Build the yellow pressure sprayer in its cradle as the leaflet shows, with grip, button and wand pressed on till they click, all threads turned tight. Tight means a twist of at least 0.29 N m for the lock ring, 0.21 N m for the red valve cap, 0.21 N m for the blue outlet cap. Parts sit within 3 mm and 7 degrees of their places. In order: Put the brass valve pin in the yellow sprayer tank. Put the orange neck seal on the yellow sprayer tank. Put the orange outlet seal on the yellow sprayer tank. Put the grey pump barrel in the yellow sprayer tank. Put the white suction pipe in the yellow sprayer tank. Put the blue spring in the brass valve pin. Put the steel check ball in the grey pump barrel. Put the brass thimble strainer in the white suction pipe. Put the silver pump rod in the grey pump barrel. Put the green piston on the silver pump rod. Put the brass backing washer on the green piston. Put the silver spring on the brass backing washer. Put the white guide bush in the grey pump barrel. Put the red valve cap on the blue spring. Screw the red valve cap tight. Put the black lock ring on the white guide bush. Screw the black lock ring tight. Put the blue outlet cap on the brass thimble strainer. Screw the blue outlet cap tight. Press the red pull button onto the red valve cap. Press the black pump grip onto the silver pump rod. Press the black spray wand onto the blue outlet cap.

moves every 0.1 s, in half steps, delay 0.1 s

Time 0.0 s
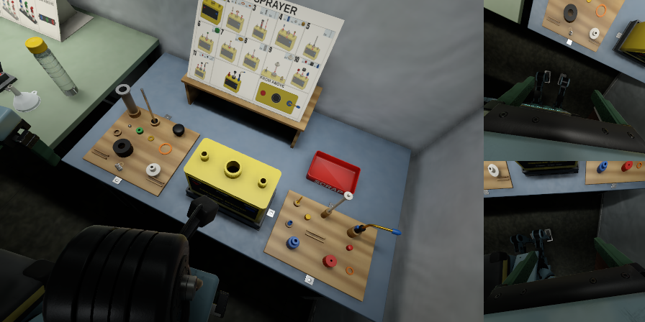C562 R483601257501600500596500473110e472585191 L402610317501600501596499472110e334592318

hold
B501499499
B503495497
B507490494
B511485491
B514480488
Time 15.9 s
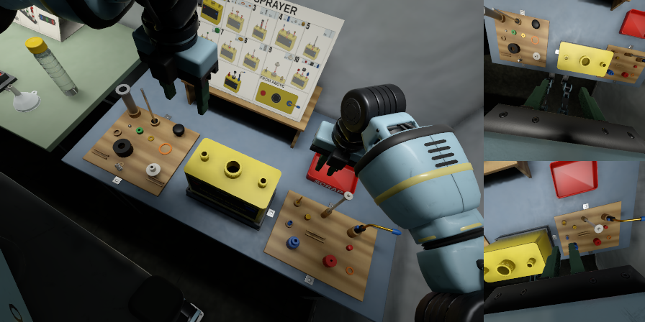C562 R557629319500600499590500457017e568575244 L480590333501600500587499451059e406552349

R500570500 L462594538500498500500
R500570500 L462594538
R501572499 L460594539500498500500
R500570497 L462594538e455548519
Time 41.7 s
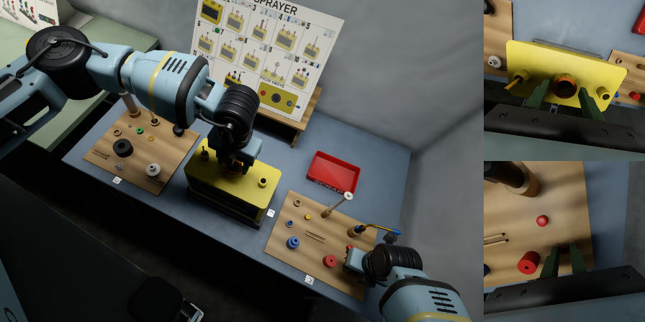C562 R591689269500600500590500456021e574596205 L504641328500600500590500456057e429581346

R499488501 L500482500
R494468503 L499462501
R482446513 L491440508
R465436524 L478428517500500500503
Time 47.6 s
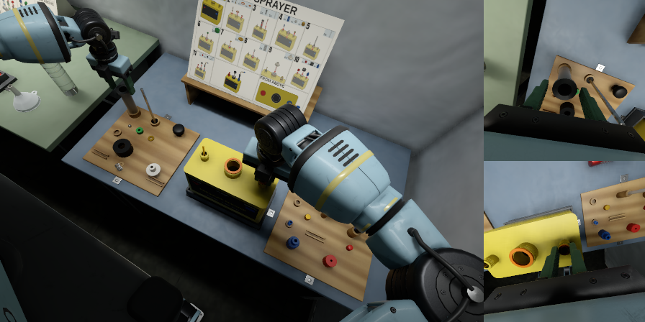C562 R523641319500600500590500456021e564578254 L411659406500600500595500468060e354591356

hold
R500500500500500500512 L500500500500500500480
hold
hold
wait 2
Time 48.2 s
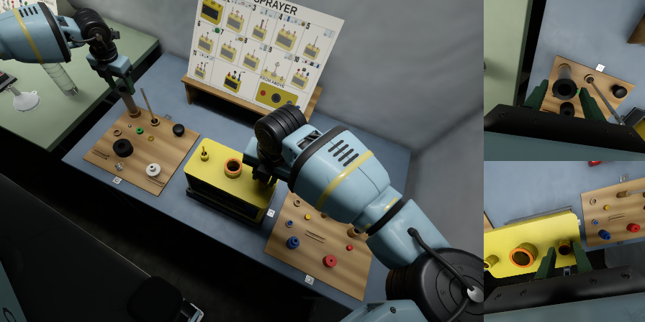C562 R523641319500600500590500456033e564578254 L411659406500600500595500468060e354591356

hold
hold
hold
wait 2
R501482501 L500484500
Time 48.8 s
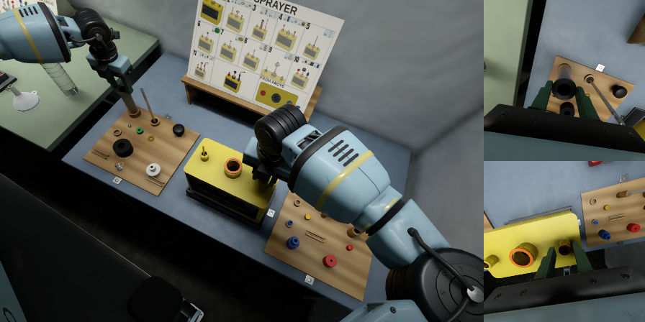C562 R523641319500600500590500456033e564578254 L411659406500600500595500468045e354591356

R506466500500500500488 L501462499
R523456495 L502434496
R544460492 L506416489
R573470490 L518406475
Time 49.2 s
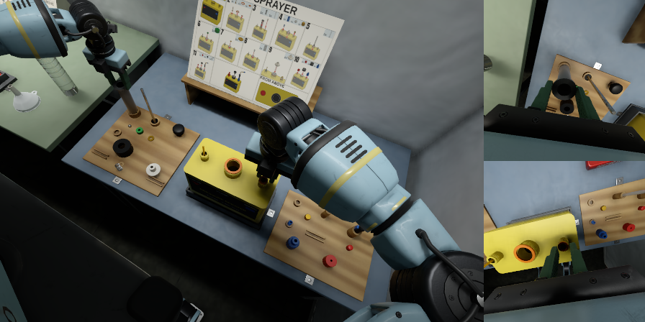C562 R525635318500600500590500456021e565576252 L412652405500600500595500468045e353589356

R594484487 L530412459499502501500
R605488485e520500451 L542426442
R607490483e517500454 L550442430500504500500
R607488483e514500460 L556452422500504500500e513472502
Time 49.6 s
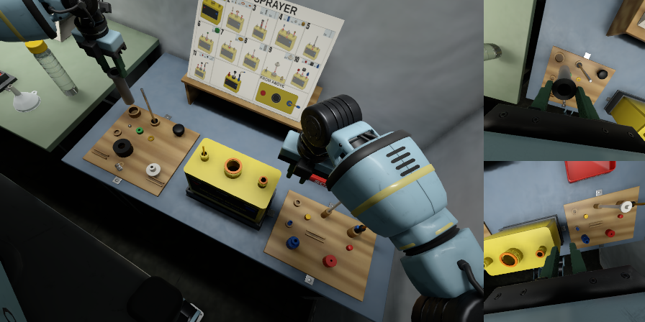C562 R544630315500600500590500456021e569575242 L417633397500600500594500467045e353582356

R605488485e511504465 L556460419
R603488484e508502473 L559462419499502501500
R594496487e506502480 L560466418497504500500
R574510489 L561462419499504499500
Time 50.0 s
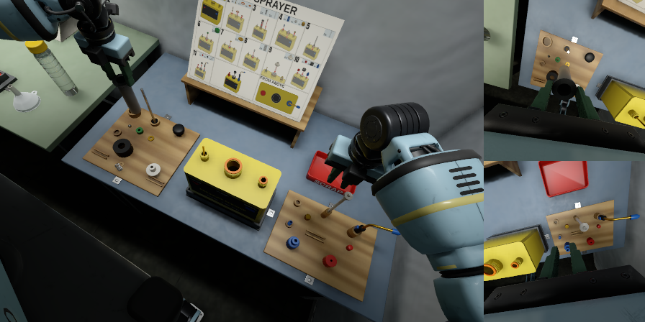C562 R567628311499600500590501456021e571576235 L429624380499600500594501465045e357577356

R550530492 L561464422500504500500
R524536497 L567458428500504500500
R507536499 L571462429e568468506
R500522500 L574460432499502499500e572464502
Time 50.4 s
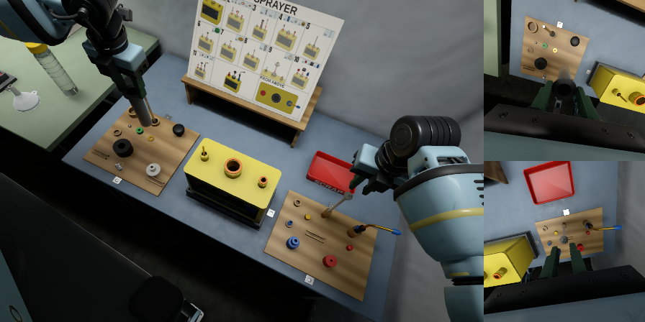C562 R578633310499600500590501456021e572578233 L443615363500600500593500462045e368573358

L578458437500504500500e579464498
L580460442500504500500e587468494
R500498500500502500500 L583460445e584468488
L586458451500504500500
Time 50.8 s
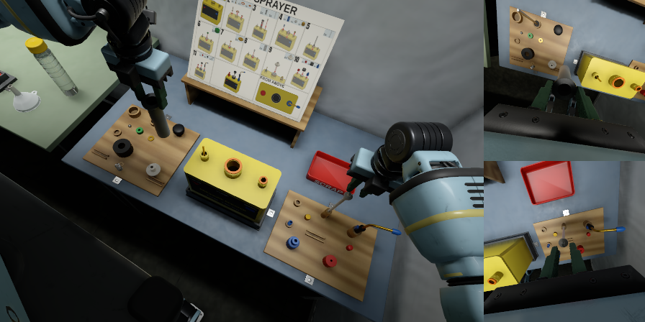C562 R578635310500600500590500456021e572579233 L460607348500600500592500460045e385565358

L588458454
R500500500 L589458458500504500500
L591460460
L592464461500502497500
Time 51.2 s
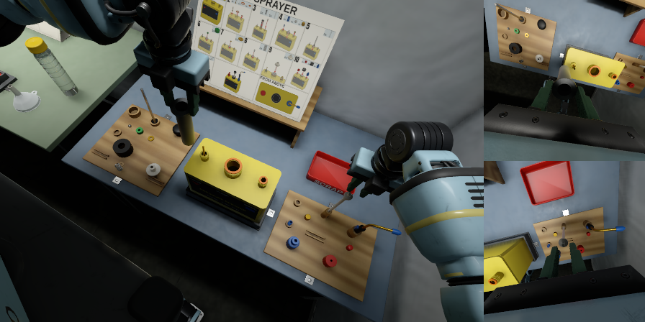C562 R578635310500600500590500456021e572579233 L479597338499600500591501458045e406559352

L591472463500504497500e587480450
L578496466e575490455
L561526474
L540554485
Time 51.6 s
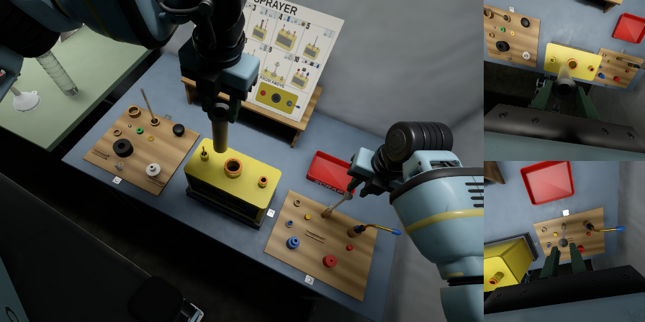C562 R578635310500600500590500456021e572579233 L496592331500600499590500456045e424555342

L520564492
L507556496
L501540499
L500520500
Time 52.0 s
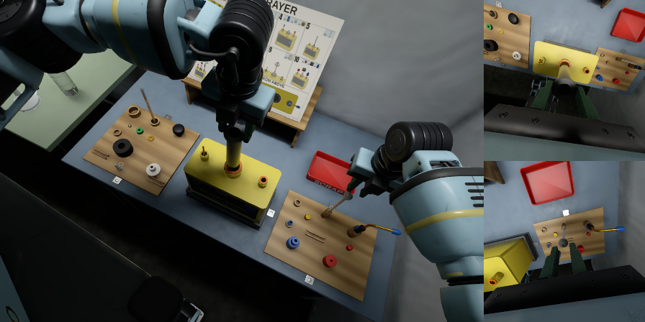C562 R578636310500600500590500456021e572579233 L504604327500600500590500456045e429561341

L499506501
hold
hold
hold
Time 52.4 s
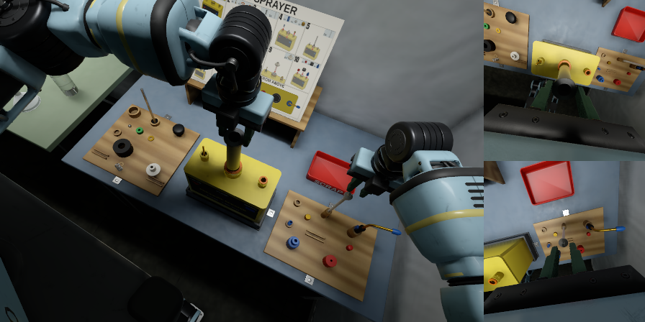C562 R578635310500600500590500456021e572579233 L503607327500600500590500456045e429562342

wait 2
R500502500 L501502501
R499506501 L501506501
R497510500 L501510501
R497510500 L500510503
R499510499 L500510503
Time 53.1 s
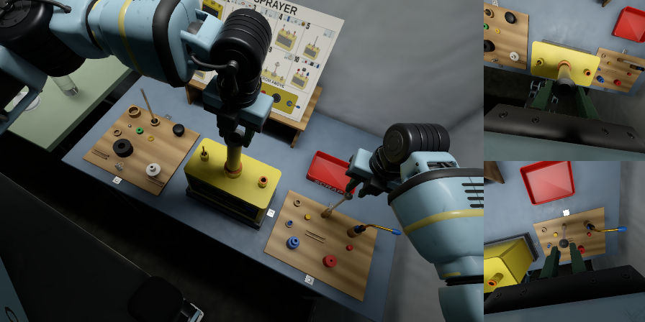C562 R578637310500600500590500456021e572579233 L504608328500600500590500456045e429563342

R497510500500498500500 L501510501
R497510500 L500512500
R500510500 L500512500
R500510500 L500510500
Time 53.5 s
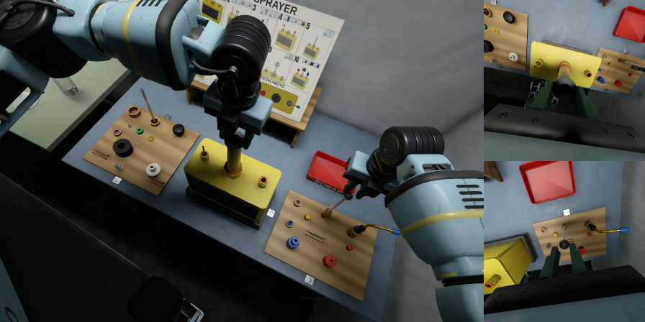C562 R578639310500600500590500456021e572580233 L504611328500600500590500456045e429564342

R500510500 L500510500
R500510500 L500510500
R500510500 L500510500
R500510500 L500508500
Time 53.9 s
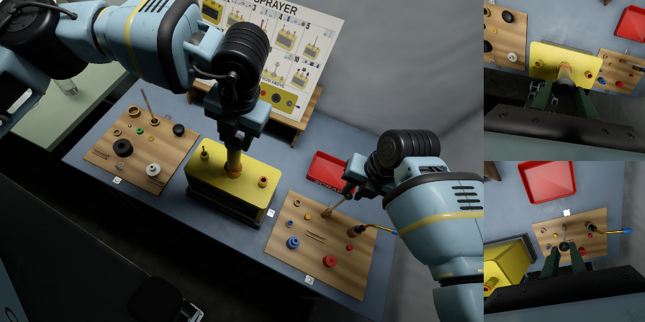C562 R578641310500600500590500456021e572581233 L504613328500600500590500456045e429566343

R500510500
R500508500
hold
hold
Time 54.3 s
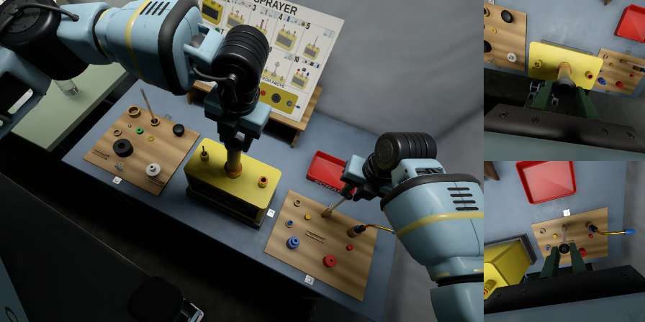C562 R578643310500600500590500456021e572582233 L504614328500600500590500456045e429566343

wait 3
L500514500
L500530500
L500548500
L500556500
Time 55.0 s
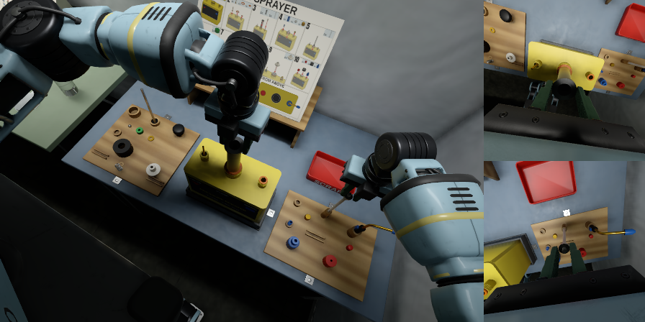C562 R578643310500600500590500456021e572582233 L504617328500600500590500456045e429568344

L500560500
L500560500
L500560500e501526504
L500558500e503524503
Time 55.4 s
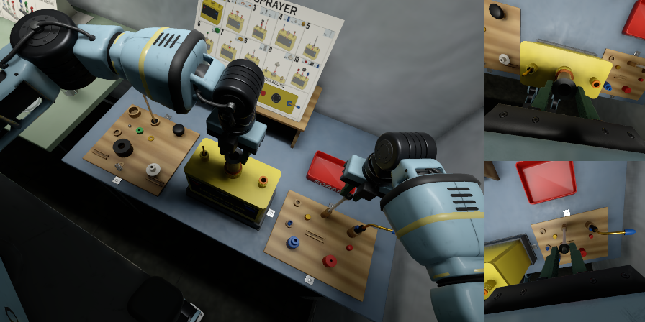C562 R578643310500600500590500456021e572582233 L504628328500600500590500456045e429574345

L500546500e500520503
L499532499
L500514500
hold
